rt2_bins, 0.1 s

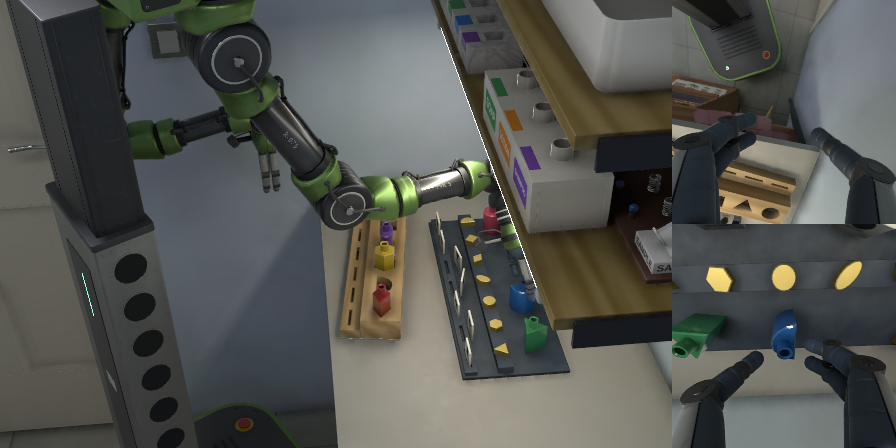R 596 -401 893, 19 -9 -98, 45 89 0, 44, tips 0 -31 145, 12 30 146, -12 30 147. L 335 191 939, 0 1 -100, 38 93 1, 60, tips 0 39 145, 12 -38 146, -12 -38 146. Base. Camera -474 -1446 2108, 42 69 -59, 84 -55 -5

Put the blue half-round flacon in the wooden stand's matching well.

0 128 128 123 128 128 127 167 128 128 128 128 128 128 128 128 128 128 128 128 128 128 128 134 128 128 128 128 128 128 128 128 128 128 128 128
